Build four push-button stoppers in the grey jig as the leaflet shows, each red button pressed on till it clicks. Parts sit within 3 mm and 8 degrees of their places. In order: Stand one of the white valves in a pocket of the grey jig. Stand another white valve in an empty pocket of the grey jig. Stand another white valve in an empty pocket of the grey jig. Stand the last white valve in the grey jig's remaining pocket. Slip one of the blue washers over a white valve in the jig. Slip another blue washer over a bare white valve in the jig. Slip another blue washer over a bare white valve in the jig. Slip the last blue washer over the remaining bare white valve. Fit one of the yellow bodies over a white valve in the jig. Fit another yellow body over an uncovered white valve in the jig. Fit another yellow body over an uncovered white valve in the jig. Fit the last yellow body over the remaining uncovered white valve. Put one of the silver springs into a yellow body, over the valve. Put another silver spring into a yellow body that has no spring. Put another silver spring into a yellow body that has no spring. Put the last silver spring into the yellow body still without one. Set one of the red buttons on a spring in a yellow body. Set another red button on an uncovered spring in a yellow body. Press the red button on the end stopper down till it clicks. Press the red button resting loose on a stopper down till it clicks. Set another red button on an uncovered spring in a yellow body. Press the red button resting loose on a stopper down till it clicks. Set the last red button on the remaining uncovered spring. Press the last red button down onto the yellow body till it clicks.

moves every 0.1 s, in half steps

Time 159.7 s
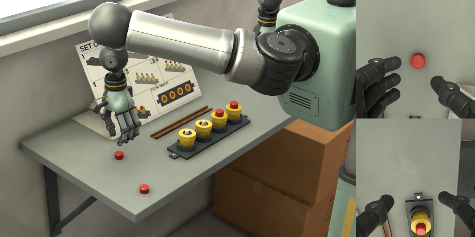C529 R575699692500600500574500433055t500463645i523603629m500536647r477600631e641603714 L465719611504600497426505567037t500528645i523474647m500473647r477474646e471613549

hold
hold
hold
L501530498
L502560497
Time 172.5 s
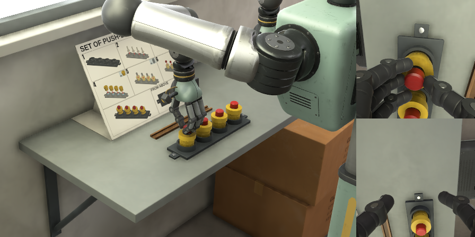C529 R575699692500600500574500433055t500463645i523603629m500536647r477600631e641603714 L513716625508599494426510566021t500518644i523488645m500480647r477489645e475615571

Li500499500r500499500
Lt500501500i500498500m500499500r500498500
Lt500501500
Lt500503500i500496500m500497500r500496500
Lt500508501i500491501m500494500r500490501
L499496497t500508500i500490501m500495499r500488501
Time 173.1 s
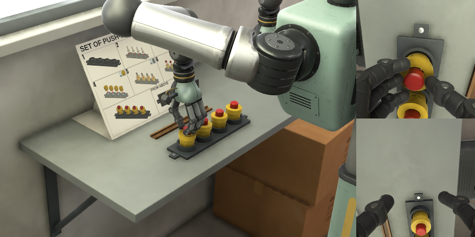C529 R575699692500600500574500433055t500463645i523603629m500536647r477600631e641603714 L513717625508599494426510566029t500522644i523483645m500475647r477485645e475615571

L498482499t500506500i500491501m500498499r500490501
L496470502t500503500r500494501
L485476514i500497501r500497501
L473492523
L481504517r500499500
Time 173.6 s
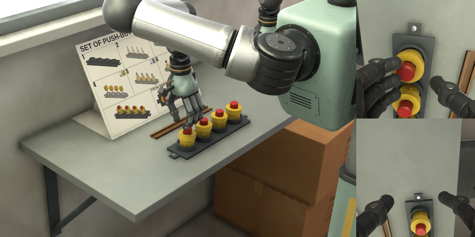C529 R575699692500600500574500433055t500463645i523603629m500536647r477600631e641603714 L510713628508599494426510566036t500527644i523474646m500473646r477474647e476613571

L494512503
L502516497
L502518497t500501500
L499516497
Lm500499502
